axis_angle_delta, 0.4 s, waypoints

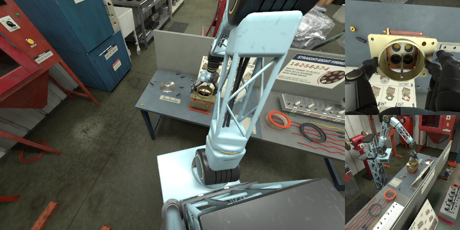R 564 -180 998, 0 0 -100, 49 87 0, 111, tips 0 -70 176, 30 94 176, 0 65 178, -30 102 174. Base. Camera 9 188 1615, 54 -12 -83, -22 -98 0

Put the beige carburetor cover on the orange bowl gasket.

position: 0.3 -0.1 -1.0; rotation: 0.65 0.41 0.64 1.8; gripper: 9.6; thumb: 0.0 2.2 0.1; index: 0.0 0.0 0.0; middle: 0.0 -3.3 -0.2; ring: 0.0 0.6 -0.5
base: 0.0 0.0 0.0
